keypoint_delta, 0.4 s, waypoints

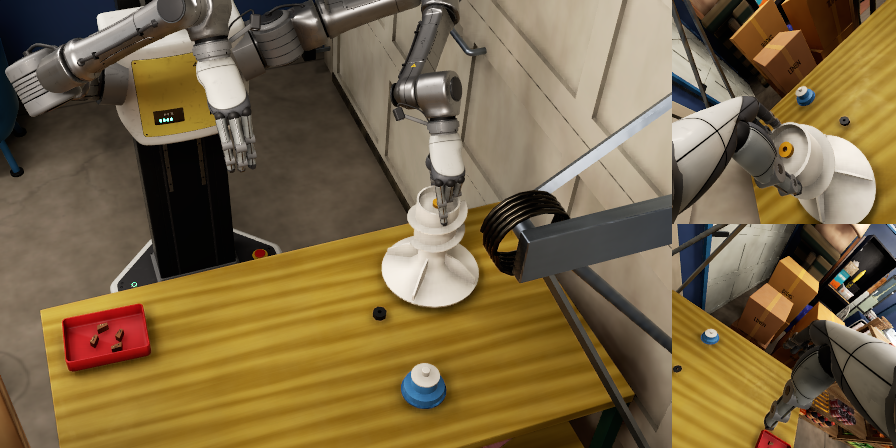R -159 1016 1225, 0 100 0, 33 0 -95, 104, tips 9 -10 133, 25 112 135, 7 113 135, -11 113 131. L 228 1315 1392, 2 100 0, -16 1 99, 60, tips 10 0 135, 16 -104 137, 7 -48 68, -11 -47 60. Base. Camera 1544, 1 70 71, 100 -1 0

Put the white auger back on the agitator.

R500500500500500500500500500 L501514500502500485497500515t500484501i500514502m500500500r500501500 B500500500
